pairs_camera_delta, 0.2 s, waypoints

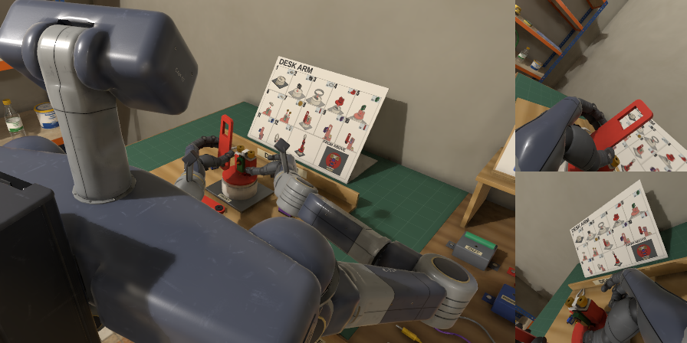R 9 -20 999, -70 -7 71, 68 -38 63, 48, tips 15 4 125, 15 90 126, 6 43 74, -10 40 66, -22 40 60. L -87 -57 958, 71 -30 64, 68 55 -50, 35, tips 15 -21 124, 24 -70 125, 7 -71 125, -10 -43 56, -22 -42 51. Base. Camera 657, 3 -84 -55

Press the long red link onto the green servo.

R: position x=+0 y=+0 z=+0 rotation rx=+0.0 ry=+0.0 rz=+0.1 grip=-1 thumb thumb_x=+0 thumb_y=+0 thumb_z=+0 index index_x=+0 index_y=+0 index_z=+0 middle middle_x=+0 middle_y=+0 middle_z=+0 ring ring_x=+1 ring_y=+0 ring_z=+0 little little_x=+1 little_y=+0 little_z=+0 | L: position x=+6 y=+7 z=+19 rotation rx=-6.5 ry=-0.9 rz=-6.0 grip=-15 thumb thumb_x=+1 thumb_y=-17 thumb_z=-4 index index_x=-1 index_y=+8 index_z=-2 middle middle_x=+0 middle_y=+9 middle_z=-3 ring ring_x=+0 ring_y=+0 ring_z=+0 little little_x=+0 little_y=+0 little_z=+0 | base forward=+0 left=+0 turn_left=+0.0
